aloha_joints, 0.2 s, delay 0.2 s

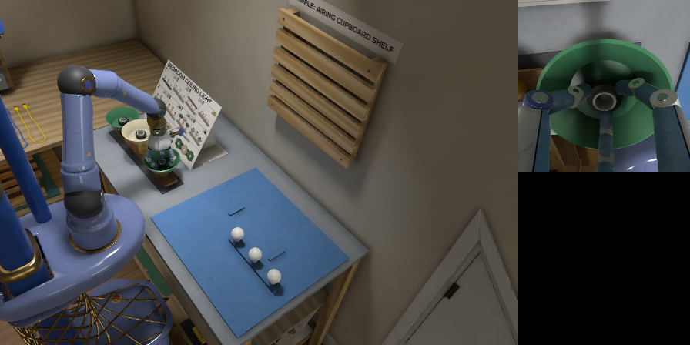R joints -64 23 -40 120 20 44 133, 389 191 96, 0 -1 -100, -52 -86 1, 35, tips 0 -25 145, 25 10 146, -19 16 146. Torso joints 516. Base. Camera -50 -908 1200, 46 54 -70, 81 -58 8
[-1.126, 0.393, -0.698, 2.100, 0.354, 0.769, 2.319, 0.25, 0.000, -0.025, 0.145, 0.025, 0.010, 0.146, -0.019, 0.016, 0.146, 0.516, 0.000, 0.000, 0.000]

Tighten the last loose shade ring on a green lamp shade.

[-1.140, 0.392, -0.717, 2.105, 0.367, 0.764, 2.387, 0.14, 0.000, 0.006, 0.127, -0.020, -0.005, 0.114, 0.014, -0.014, 0.116, 0.516, 0.000, 0.000, 0.000]
